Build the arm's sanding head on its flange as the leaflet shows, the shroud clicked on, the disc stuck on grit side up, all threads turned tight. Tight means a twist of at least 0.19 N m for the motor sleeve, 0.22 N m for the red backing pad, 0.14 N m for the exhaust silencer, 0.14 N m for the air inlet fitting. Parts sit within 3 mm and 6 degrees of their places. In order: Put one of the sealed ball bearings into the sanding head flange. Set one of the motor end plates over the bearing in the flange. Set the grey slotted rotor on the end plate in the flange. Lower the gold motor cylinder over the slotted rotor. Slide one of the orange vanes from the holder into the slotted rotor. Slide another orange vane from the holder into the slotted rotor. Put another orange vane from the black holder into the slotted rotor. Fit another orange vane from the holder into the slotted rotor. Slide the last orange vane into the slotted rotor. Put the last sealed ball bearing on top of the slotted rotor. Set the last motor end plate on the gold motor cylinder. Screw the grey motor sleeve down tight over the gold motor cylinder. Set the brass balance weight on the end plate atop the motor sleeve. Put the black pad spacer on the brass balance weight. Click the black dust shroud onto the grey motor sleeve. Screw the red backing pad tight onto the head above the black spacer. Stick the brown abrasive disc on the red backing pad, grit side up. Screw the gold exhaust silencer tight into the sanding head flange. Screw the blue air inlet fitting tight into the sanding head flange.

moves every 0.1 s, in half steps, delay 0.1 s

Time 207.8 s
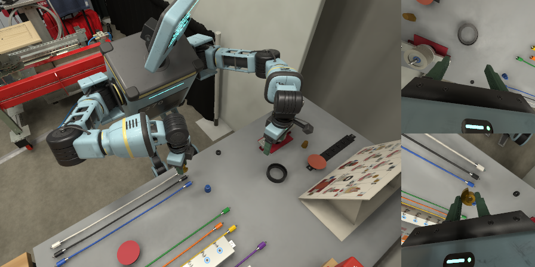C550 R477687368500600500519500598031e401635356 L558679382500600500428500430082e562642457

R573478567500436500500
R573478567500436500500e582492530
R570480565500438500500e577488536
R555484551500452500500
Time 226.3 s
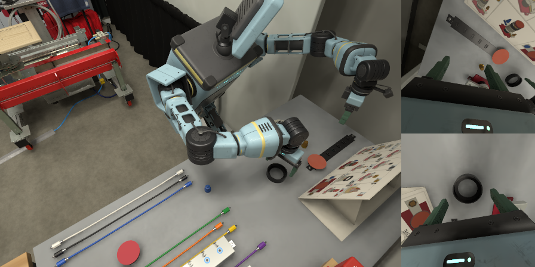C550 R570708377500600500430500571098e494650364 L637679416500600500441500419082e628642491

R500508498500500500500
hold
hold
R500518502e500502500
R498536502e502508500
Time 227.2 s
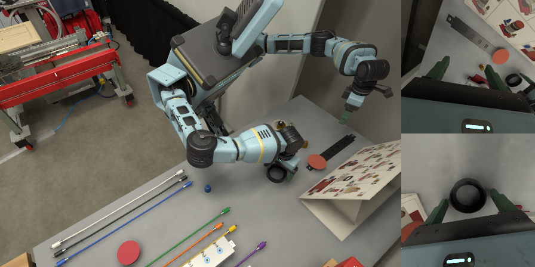C550 R570718377500600500430500571098e494655363 L637679416500600500441500419082e628642491

hold
R500500500500498500460
R500500500500498500460
R500500500500500500460
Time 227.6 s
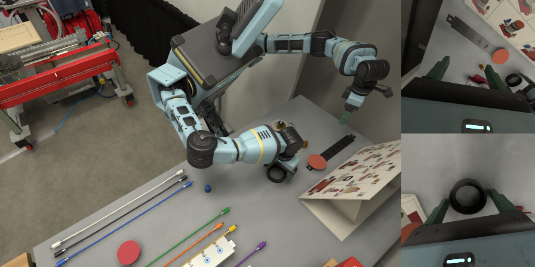C550 R570718377500600500429500571097e494655363 L637679416500600500441500419082e628642491

R500500500500500500460
R500500500500500500490
R500500500500500500490
R500500500500500500490
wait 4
R500470502
R502440510
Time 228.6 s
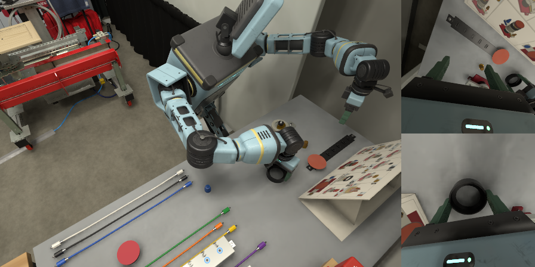C550 R570718377500600500429500570078e494655363 L637679416500600500441500419082e628642491

R507424529
R510418549
R511416559
R512418563
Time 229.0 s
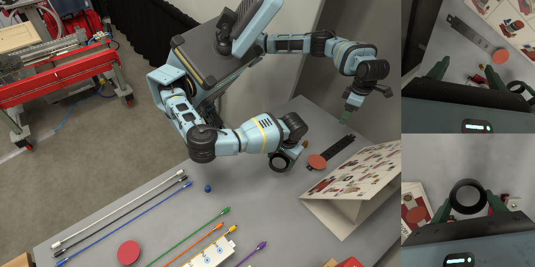C550 R571703383501600500429500570078e495648365 L637679416500600500441500419082e628642491

R514422565
R514426567e527452528
R516448578
R518472592
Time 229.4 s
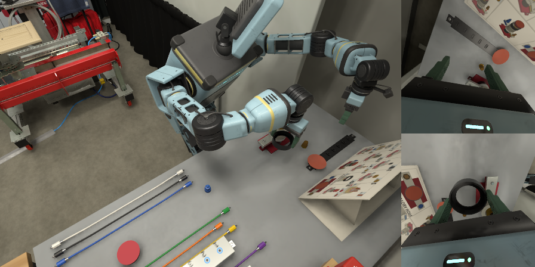C550 R573687395500600500429500570078e501638370 L637679416500600500441500419082e628642491

R519490596
R518502590
R511518561
R505528532
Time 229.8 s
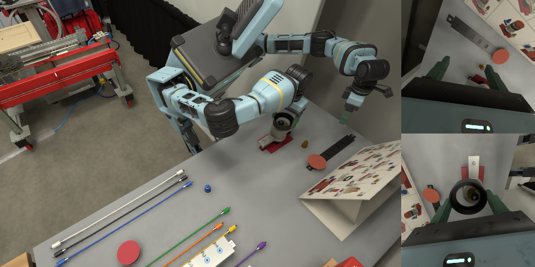C550 R577682417500600500429500570078e511634378 L637679416500600500441500419082e628642491

R502522512
hold
R500502500
hold
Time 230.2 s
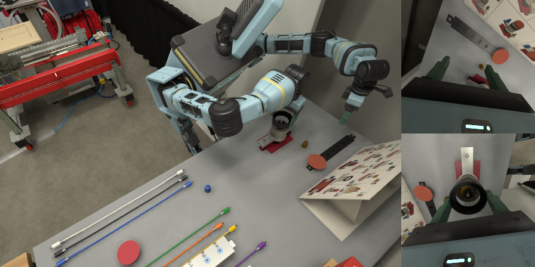C550 R578686422500600500429500570078e514636379 L637679416500600500441500419082e628642491

hold
R500500500
R500502500
R500514500
R500526500
R500526500
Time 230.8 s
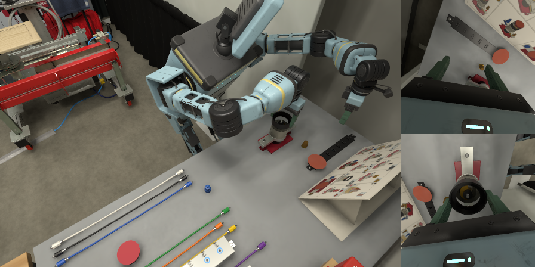C550 R578688422500600500429500570078e514636379 L637679416500600500441500419082e628642491

R502520500
R500516500
R500514500
hold
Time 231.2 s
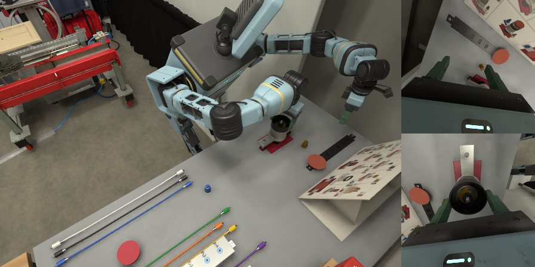C550 R578693422500600500429500570078e514639378 L637679416500600500441500419082e628642491

hold
hold
R500506500
R500514500
R500518500
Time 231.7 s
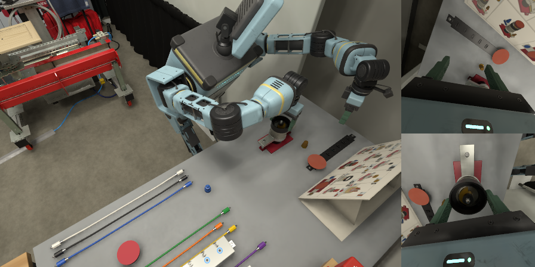C550 R578694422500600500429500570078e514640378 L637679416500600500441500419082e628642491

R500526500
Re500506498
hold
R500516500
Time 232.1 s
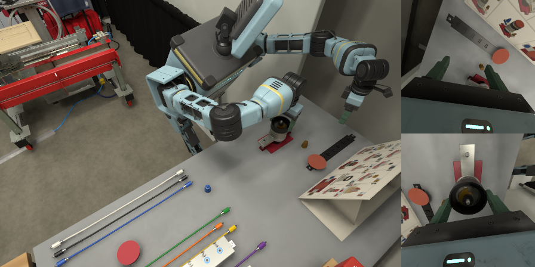C550 R578694422501600500429500570078e514640378 L637679416500600500441500419082e628642491

R500508500
R500500500
R500494500
hold
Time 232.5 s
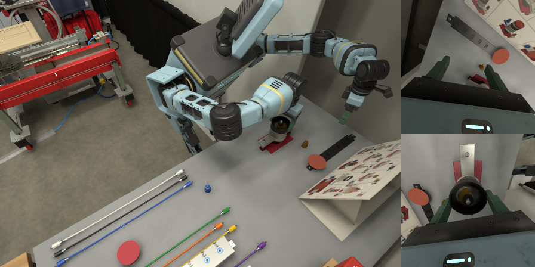C550 R578694422501600500429500570078e514639378 L637679416500600500441500419082e628642491

hold
R500494500500502500512
hold
R500494500
hold
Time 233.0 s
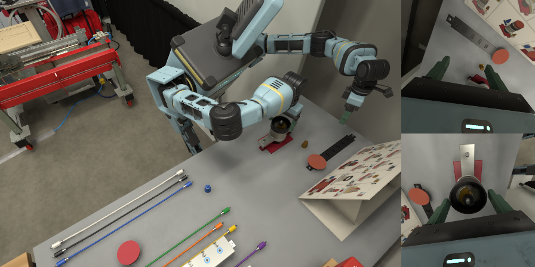C550 R578694422501600500429501571090e514639378 L637679416500600500441500419082e628642491

R500484500
R498452500
R479444485500498500504
R447466460500494500500
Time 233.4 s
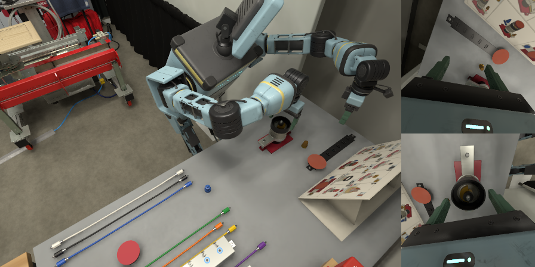C550 R578688422501600500429500571090e513636378 L637679416500600500441500419082e628642491

R424488441500490502500
R417498434500488500500e411504449
R417504434500488500500e406510452
R417506436500488502500e409516459
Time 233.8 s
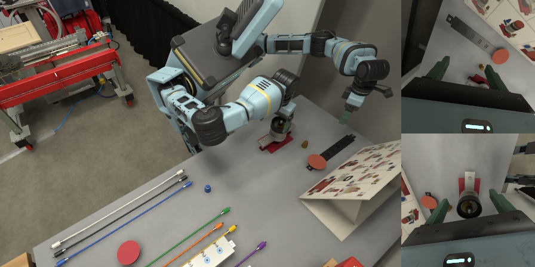C550 R564684410501600500425501566094e498636369 L637679416500600500441500419082e628642491

R419510436500486502500e406518466
R419514436500486502500e405522472
R419516436500488502500e404526478
R417518436500488500500e399528485
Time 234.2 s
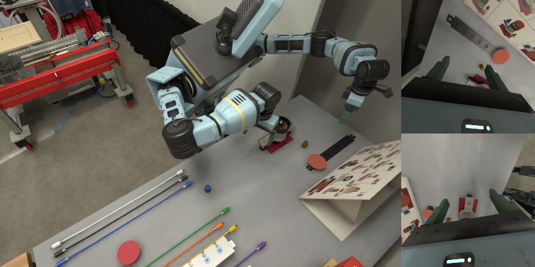C550 R546686396501600500418500558094e476640361 L637679416500600500441500419082e628642491

R419520436500488500500e400528493
R419518436500488502500e403526501
R419518436500488502500
R419518436500488500500
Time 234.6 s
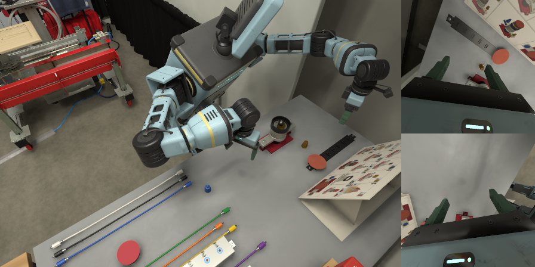C550 R528690381501600501413500550094e454646359 L637679416500600500441500419082e628642491

R417520436498488500500
R420518437498486500500
R419518436500486502500
R419518436500488502500
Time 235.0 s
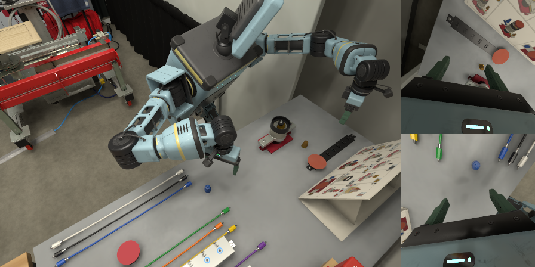C550 R512694369501600500409501542094e433653364 L637679416500600500441500419082e628642491

R420518437500488500500
R419518436500488500500
R419518436498488500500
R419518436498488500500
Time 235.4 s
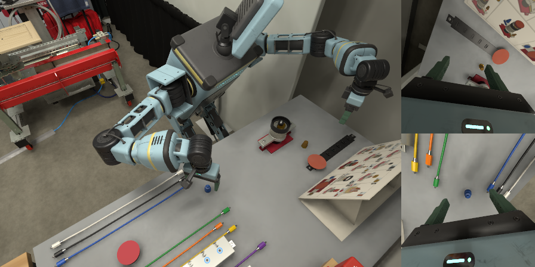C550 R491698352501600501405501532094e417658371 L637679416500600500441500419082e628642491

R422518437500488502500
R422518437500486502500
R419520436498486500500
R417518436498488500500
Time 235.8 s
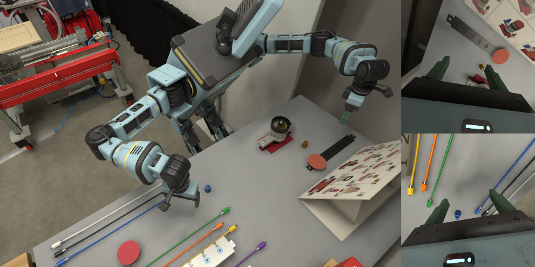C550 R474702338500600501403500522094e409660378 L637679416500600500441500419082e628642491

R420518437500488500500
R421518435500488500500
R421518435498488500500
R419518436498486500500
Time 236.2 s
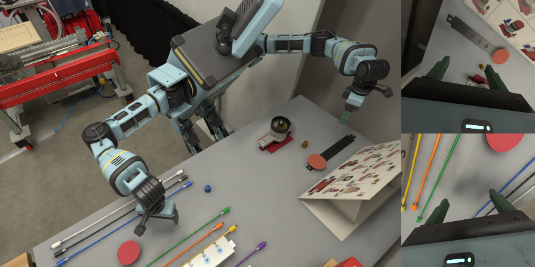C550 R456706324501600501401501513094e405661382 L637679416500600500441500419082e628642491

R422518437498486500500
R424518437498488500500
R433516446500490502500
R449510459498492502500
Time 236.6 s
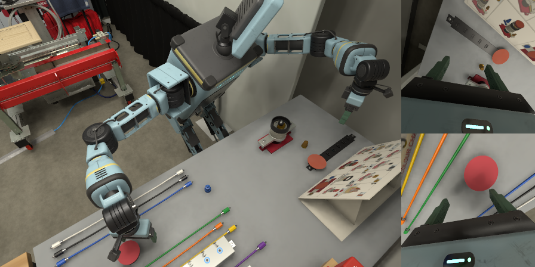C550 R440710311501600500400501504094e406661380 L637679416500600500441500419082e628642491

R472506474498494500500
R488502488
hold
R502500498
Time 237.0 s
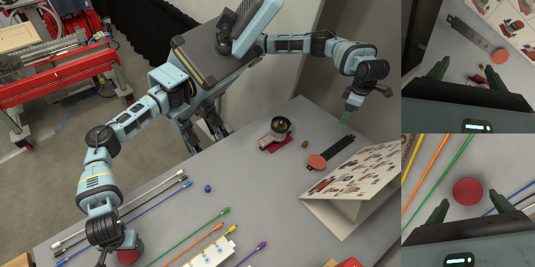C550 R430712303501600500400501499094e409661378 L637679416500600500441500419082e628642491

hold
hold
hold
R500516500
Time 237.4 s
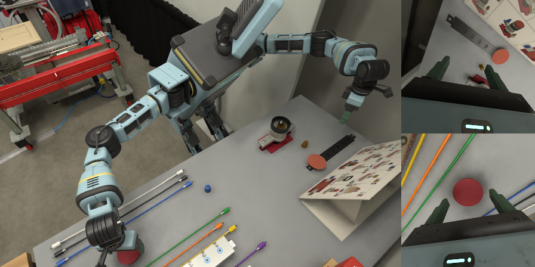C550 R430712303501600500400501499094e409661378 L637679416500600500441500419082e628642491

R500532498
R500532498
R500524500
R500514500
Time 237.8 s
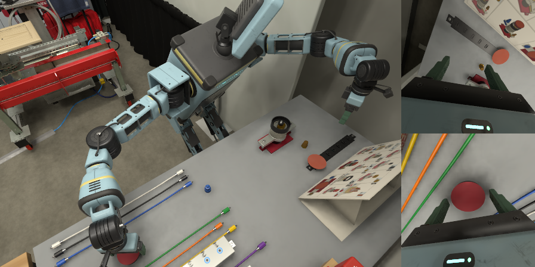C550 R430717303501600500400501499094e409662378 L637679416500600500441500419082e628642491

hold
R500500500
R500500500500500500460
R500500500500500500460
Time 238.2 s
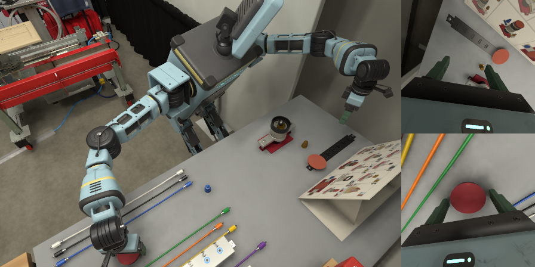C550 R430719303501600500400501499093e409662378 L637679416500600500441500419082e628642491

R500500500500500500460
R500500500500500500460
R500500500500500500490
R500500500500500500490
R500500500500500500490
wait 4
R505470505
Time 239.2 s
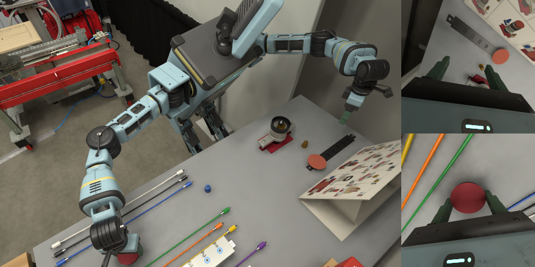C550 R430719303501600500400501499074e409662378 L637679416500600500441500419082e628642491

R516446514500498500500
R544452536500490500500
R569468554500480500500
R578476563500474500500
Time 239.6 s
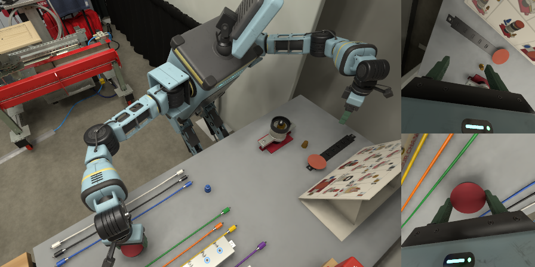C550 R437710308500600499400500493074e407661379 L637679416500600500441500419082e628642491

R581482564502472500500
R581482566502472500500
R583482566502470500500
R583480564502470500500
